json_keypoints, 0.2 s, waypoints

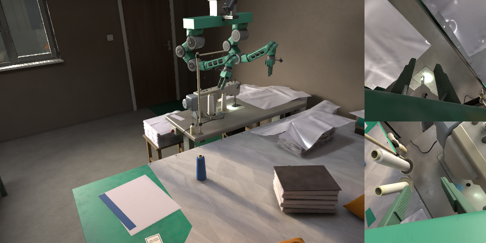R 319 -214 1051, -4 -44 -90, -95 30 -11, 72. L 346 287 1068, 0 0 -100, 52 -85 0, 44. Base. Camera 2035 -1434 1727, -81 41 -41, 47 88 -6
{"right": {"points": [323.9, -161.0, 1158.1, 362.9, -228.0, 1055.7, 275.7, -200.6, 1045.8]}, "left": {"points": [346.8, 286.8, 1187.7, 362.8, 259.7, 1067.7, 329.6, 314.0, 1067.8]}, "base": [0.0, 0.0, 0.000]}

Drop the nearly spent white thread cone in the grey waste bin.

{"right": {"points": [330.5, -147.8, 1160.1, 376.5, -212.6, 1059.1, 285.7, -200.4, 1051.8]}, "left": {"points": [346.6, 286.7, 1187.6, 362.6, 259.6, 1067.5, 329.4, 313.9, 1067.7]}}
